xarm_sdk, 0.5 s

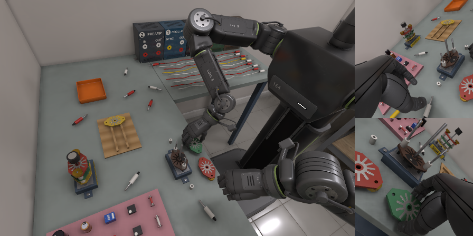R 454 -58 28, 1 -1 -100, 100 0 1, 48, tips 13 9 105, 17 69 105, 3 69 105, -11 64 102, -23 65 92. L 500 165 173, -11 -22 -97, -90 43 0, 15, tips 12 -20 105, 12 -59 105, 5 -37 62, -8 -34 56, -18 -33 50. Base. Camera 741 267 619, -35 -58 -73, -90 42 9
right.set_servo_cartesian([454.3, -58.2, 27.6, 179.6, 0.3, 89.7])
right.set_gripper_position(503)
right.move_thumb(12.8, 8.7, 104.7)
right.move_index(17.3, 68.9, 105.4)
right.move_middle(3.4, 69.1, 105.2)
right.move_ring(-10.7, 64.0, 102.3)
right.move_little(-23.2, 65.3, 91.9)
left.set_servo_cartesian([499.6, 165.0, 172.6, -179.9, -14.3, -115.7])
left.set_gripper_position(162)
left.move_thumb(12.4, -19.8, 104.7)
left.move_index(12.3, -58.8, 105.3)
left.move_middle(5.1, -36.6, 62.3)
left.move_ring(-8.0, -33.5, 55.6)
left.move_little(-18.1, -33.2, 50.4)
base.move(0.0, 0.0, 0.0)

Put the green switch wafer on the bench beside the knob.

right.set_servo_cartesian([454.9, -58.2, 29.6, 179.7, 0.4, 89.7])
right.set_gripper_position(553)
right.move_thumb(12.9, 6.9, 104.9)
right.move_index(17.6, 71.7, 104.8)
right.move_middle(3.3, 71.5, 105.2)
right.move_ring(-10.5, 67.2, 102.1)
right.move_little(-23.2, 68.4, 91.9)
left.set_servo_cartesian([499.5, 165.9, 174.7, -179.9, -14.3, -115.7])
left.set_gripper_position(159)
left.move_thumb(12.6, -19.8, 104.6)
left.move_index(12.2, -58.3, 105.3)
left.move_middle(4.7, -36.3, 61.9)
left.move_ring(-8.0, -34.0, 55.0)
left.move_little(-18.0, -33.2, 50.5)
base.move(-0.1, 0.0, 0.0)
